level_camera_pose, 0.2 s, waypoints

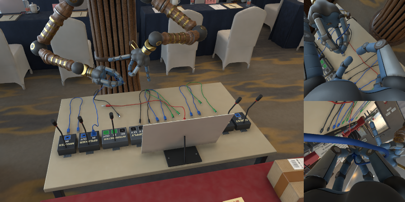R -199 768 1239, 95 21 -23, 22 -97 4, 9, tips 0 -15 178, 13 1 178, -1 14 178, -13 -1 177. L -144 732 1293, -59 81 6, -9 -14 99, 23, tips 0 21 163, 146 0 158, 0 -21 163, -146 0 158. Base. Camera 965, 0 60 80, 100 0 0
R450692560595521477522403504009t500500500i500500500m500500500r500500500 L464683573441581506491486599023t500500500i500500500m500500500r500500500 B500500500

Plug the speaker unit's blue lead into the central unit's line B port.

R451692560595521477522403504000t500520488i470499478m501471480r527501481 L464683573441581506491486599024m500501499r501500500
